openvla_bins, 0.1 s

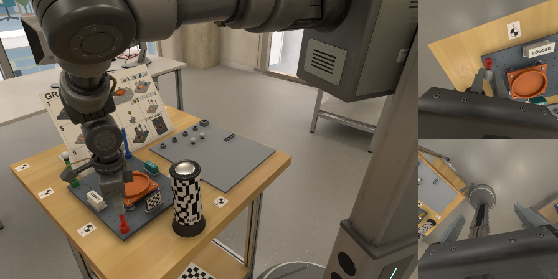R 502 -429 895, 1 85 53, 94 -18 28, 110. L -221 164 685, 1 85 52, -32 -50 81, 20. Base. Camera 601, -1 -85 -53

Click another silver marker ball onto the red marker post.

128 128 128 128 128 128 255 128 130 129 128 128 128 3 128 128 128
